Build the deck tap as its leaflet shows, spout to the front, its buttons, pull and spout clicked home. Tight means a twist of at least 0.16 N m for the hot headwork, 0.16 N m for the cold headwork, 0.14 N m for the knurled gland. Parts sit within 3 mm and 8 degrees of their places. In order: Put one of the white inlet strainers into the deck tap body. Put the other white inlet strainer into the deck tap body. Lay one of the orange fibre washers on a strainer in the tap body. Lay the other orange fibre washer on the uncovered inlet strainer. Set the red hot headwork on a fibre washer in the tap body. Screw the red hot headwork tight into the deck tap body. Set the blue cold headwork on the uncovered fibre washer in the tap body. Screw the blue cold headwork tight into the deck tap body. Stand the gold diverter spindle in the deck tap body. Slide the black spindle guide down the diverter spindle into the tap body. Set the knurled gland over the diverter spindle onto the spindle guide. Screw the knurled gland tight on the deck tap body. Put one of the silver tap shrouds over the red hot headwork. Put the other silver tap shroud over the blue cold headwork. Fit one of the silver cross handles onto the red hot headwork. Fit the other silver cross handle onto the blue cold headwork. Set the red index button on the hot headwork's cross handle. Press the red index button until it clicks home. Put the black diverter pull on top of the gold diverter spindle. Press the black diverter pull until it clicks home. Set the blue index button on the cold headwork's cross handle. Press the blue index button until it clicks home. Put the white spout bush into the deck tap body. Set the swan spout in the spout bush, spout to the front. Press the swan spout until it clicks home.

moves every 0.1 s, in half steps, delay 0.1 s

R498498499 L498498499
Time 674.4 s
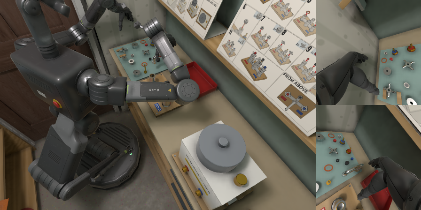C555 R504666453500600500552500585096t515488623i521606624m504606625r487607622l472604602e525652370 L449666518500600500447500415096t515512623i521394624m504394625r487393622l472396602e377669495

hold
B499499500
hold
R498496499
B500499500
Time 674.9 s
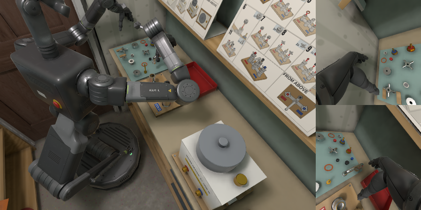C555 R504666453500600500552500585096t515488623i521606624m504606625r487607622l472604602e526652369 L449666517500600500447500415096t515512623i521394624m504394625r487393622l472396602e377669495

B499498500
hold
B499498500
B498497500
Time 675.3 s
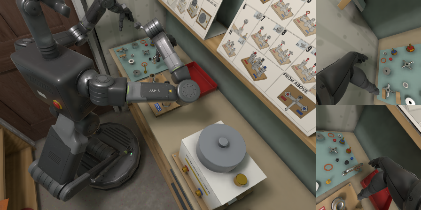C555 R505666452500600500552500585096t515488623i521606624m504606625r487607622l472604602e526652369 L449666517500600500447500415096t515512623i521394624m504394625r487393622l472396602e377669495

B498497500
B498497500
B497496500
B497495500
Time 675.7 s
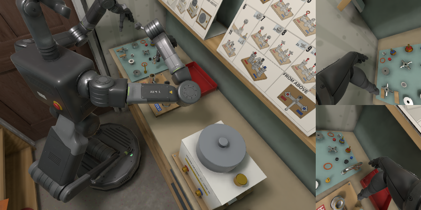C555 R506666451500600500552500585096t515488623i521606624m504606625r487607622l472604602e527652367 L450666515500600500447500415096t515512623i521394624m504394625r487393622l472396602e378669493

B497495500
B497494500
B496494500
B496494500
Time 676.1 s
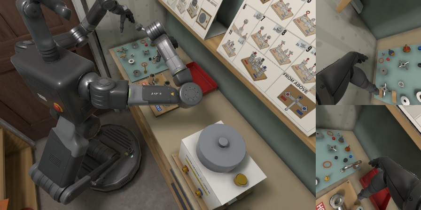C555 R507666448500600500552500585096t515488623i521606624m504606625r487607622l472604602e528652364 L452666512500600500447500415096t515512623i521394624m504394625r487393622l472396602e379669490

B496493500
B496493500
B495493500
B495492500
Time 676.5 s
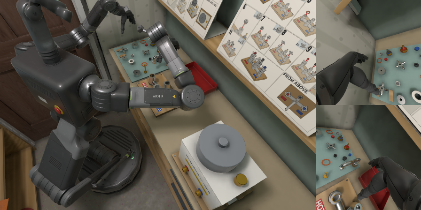C555 R508666445500600500552500585096t515488623i521606624m504606625r487607622l472604602e529652362 L453666509500600500447500415096t515512623i521394624m504394625r487393622l472396602e380669488

B495492500
B495492500
B494491500
B494491500
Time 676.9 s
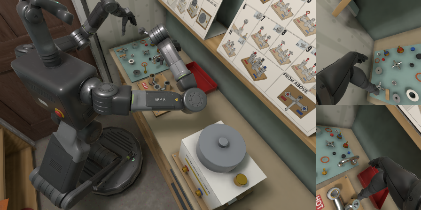C555 R510666441500600500552500585096t515488623i521606624m504606625r487607622l472604602e531652358 L455666506500600500447500415096t515512623i521394624m504394625r487393622l472396602e382669484

B495491500
B495491500
B494491500
B494491500
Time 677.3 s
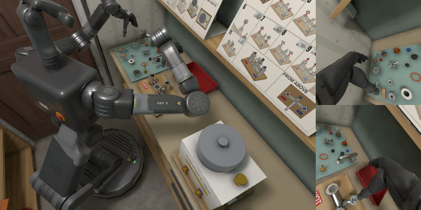C555 R512666437500600500552500585096t515488623i521606624m504606625r487607622l472604602e533652354 L457666502500600500447500415096t515512623i521394624m504394625r487393622l472396602e384669480

B494491500
B494491500
B494491500
B494491500
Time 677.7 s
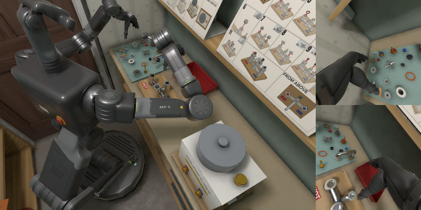C555 R515666432500600500552500585096t515488623i521606624m504606625r487607622l472604602e536652349 L459666497500600500447500415096t515512623i521394624m504394625r487393622l472396602e387669475

B494491500
B495491500
B495491500
B494491500
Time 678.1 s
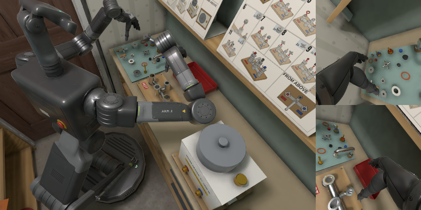C555 R516666429500600500552500585096t515488623i521606624m504606625r487607622l472604602e537652346 L461666493500600500447500415096t515512623i521394624m504394625r487393622l472396602e388669471

B494491500
B495492500
B495492499
R499498498 B503505500
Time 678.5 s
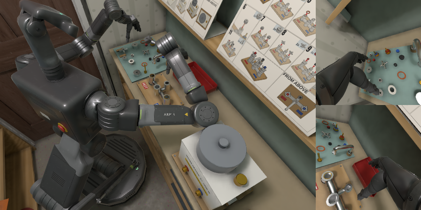C555 R518666425500600500552501585096t515488623i521606624m504606625r487607622l472604602e540652341 L462666489500600500448500415096t515512623i521394624m504394625r487393622l472396602e391669467

B508513500
B507511499
hold
hold
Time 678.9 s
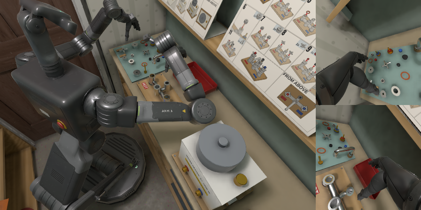C555 R516666430500600499552501585096t515488623i521606624m504606625r487607622l472604602e538652345 L460666494500600500448500415096t515512623i521394624m504394625r487393622l472396602e389669470

hold
hold
hold
hold
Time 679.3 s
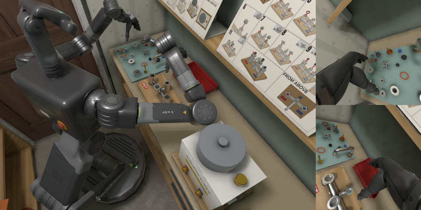C555 R516666428500600500552500585096t515488623i521606624m504606625r487607622l472604602e538652345 L461666492500600500447500415096t515512623i521394624m504394625r487393622l472396602e389669471

hold
hold
hold
hold
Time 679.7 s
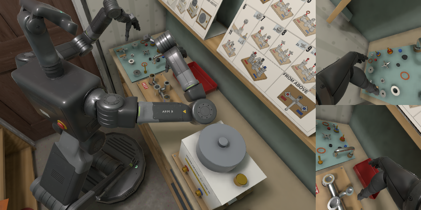C555 R516666429500600500552500585096t515488623i521606624m504606625r487607622l472604602e538652345 L461666493500600500448500415096t515512623i521394624m504394625r487393622l472396602e389669471

hold
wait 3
R494482495
R491464492
R490440488
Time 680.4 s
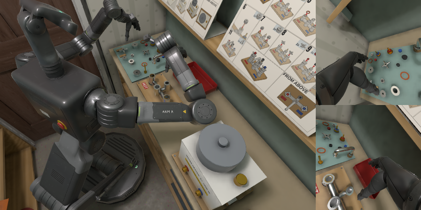C555 R516665428500600500552500585096t515488623i521606624m504606625r487607622l472604602e538651345 L461666493500600500448500415096t515512623i521394624m504394625r487393622l472396602e389669471

R487424485e503458516
R486414481e503438510
R486412481e502428501
R487422483e499432498
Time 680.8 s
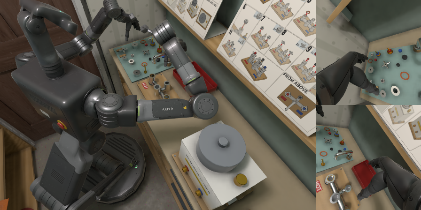C555 R514651426500600500552500585096t515488623i521606624m504606625r487607622l472604602e538643348 L461666493500600500448500415096t515512623i521394624m504394625r487393622l472396602e389669471

R489434485e496446501
R490452488e498464499
R494466493e497470497
R495482497e499486498
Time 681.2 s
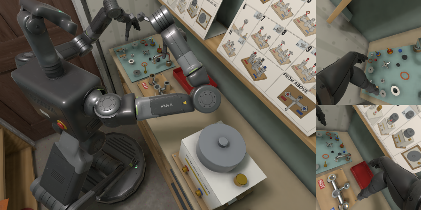C555 R512637422500600500552500585096t515488623i521606624m504606625r487607622l472604602e538630347 L461666493500600500448500415096t515512623i521394624m504394625r487393622l472396602e389669471

hold
hold
R498496499
hold
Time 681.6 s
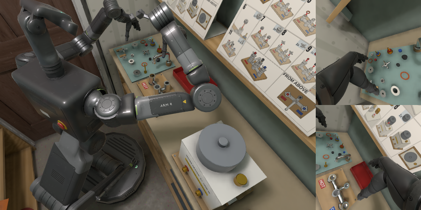C555 R512636422500600500552500585096t515488623i521606624m504606625r487607622l472604602e538630347 L461666493500600500448500415096t515512623i521394624m504394625r487393622l472396602e389669471

hold
hold
R496496499
hold
R494496500
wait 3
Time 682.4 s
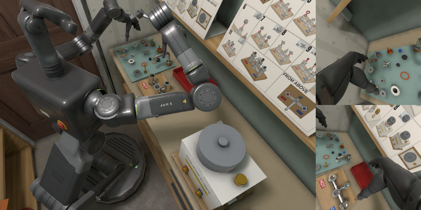C555 R512635422500600500552500585096t515488623i521606624m504606625r487607622l472604602e538630348 L461666493500600500448500415096t515512623i521394624m504394625r487393622l472396602e389669471

R497490497e499498502 L496490499e503498495
R497474497e497488503 L496474499e510488484
R495458497502500499500e493474504 L497458497e513474475
R495452497e492464502 L497450497502500499500e514466471
R498456499e492464500 L498456499e512468471
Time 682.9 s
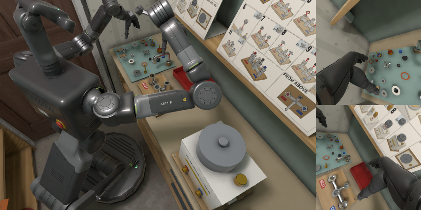C555 R512630422500600501552500585096t515488623i521606624m504606625r487607622l472604602e537625348 L461660493500600500448500415096t515512623i521394624m504394625r487393622l472396602e391664467

R499470502e494472502 L498472501500500500500e513480473
R499486504498500501500e497488503 L499490502498500501500e515496479
R499498502e499500504 L499500502e511506488
hold
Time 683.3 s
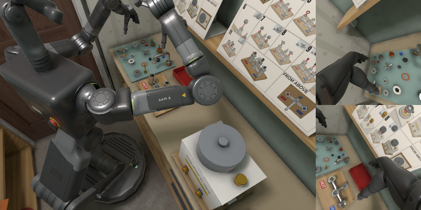C555 R512625422500600500552500585096t515488623i521606624m504606625r487607622l472604602e536621348 L461655493500600500447500415096t515512623i521394624m504394625r487393622l472396602e393662463

hold
hold
hold
B500500498
